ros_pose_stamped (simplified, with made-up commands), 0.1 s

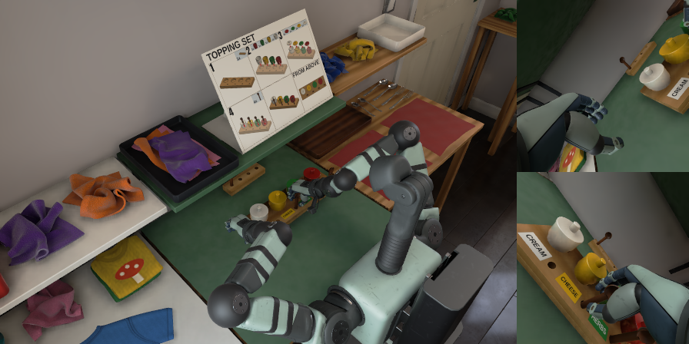R 468 -100 68, 19 -2 -98, 98 8 19, 23, tips 12 22 104, 18 57 105, 3 57 106, -11 57 102. L 447 169 134, 25 -3 -97, -96 9 -26, 45, tips 13 -11 105, 18 -68 105, 3 -68 105, -10 -69 102. Base. Camera -198 677 1165, 54 -49 -69, -68 -74 -1
right_pose: {position: {x: 0.4682, y: -0.1000, z: 0.0680}, orientation: {x: 0.677, y: 0.730, z: 0.060, w: 0.078}}
right_gripper: {position: 0.0226}
right_thumb: {thumb_x: 0.0125, thumb_y: 0.0217, thumb_z: 0.1044}
right_index: {index_x: 0.0180, index_y: 0.0568, index_z: 0.1054}
right_middle: {middle_x: 0.0035, middle_y: 0.0570, middle_z: 0.1056}
right_ring: {ring_x: -0.0109, ring_y: 0.0569, ring_z: 0.1022}
left_pose: {position: {x: 0.4470, y: 0.1692, z: 0.1339}, orientation: {x: -0.669, y: 0.732, z: -0.097, w: 0.085}}
left_gripper: {position: 0.0446}
left_thumb: {thumb_x: 0.0129, thumb_y: -0.0108, thumb_z: 0.1049}
left_index: {index_x: 0.0178, index_y: -0.0678, index_z: 0.1055}
left_middle: {middle_x: 0.0035, middle_y: -0.0681, middle_z: 0.1054}
left_ring: {ring_x: -0.0104, ring_y: -0.0689, ring_z: 0.1023}
base: {forward: 0.0000, left: 0.0000, turn_left: 0.000}

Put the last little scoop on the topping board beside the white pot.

right_pose: {position: {x: 0.4681, y: -0.1004, z: 0.0743}, orientation: {x: 0.677, y: 0.730, z: 0.060, w: 0.078}}
right_gripper: {position: 0.0259}
right_thumb: {thumb_x: 0.0125, thumb_y: 0.0206, thumb_z: 0.1044}
right_index: {index_x: 0.0180, index_y: 0.0579, index_z: 0.1054}
right_middle: {middle_x: 0.0033, middle_y: 0.0578, middle_z: 0.1055}
right_ring: {ring_x: -0.0109, ring_y: 0.0594, ring_z: 0.1022}
left_pose: {position: {x: 0.4470, y: 0.1691, z: 0.1339}, orientation: {x: -0.669, y: 0.732, z: -0.096, w: 0.085}}
left_gripper: {position: 0.0444}
left_thumb: {thumb_x: 0.0130, thumb_y: -0.0100, thumb_z: 0.1044}
left_index: {index_x: 0.0178, index_y: -0.0676, index_z: 0.1054}
left_middle: {middle_x: 0.0034, middle_y: -0.0686, middle_z: 0.1053}
left_ring: {ring_x: -0.0104, ring_y: -0.0687, ring_z: 0.1022}
base: {forward: -0.0001, left: 0.0002, turn_left: 0.000}
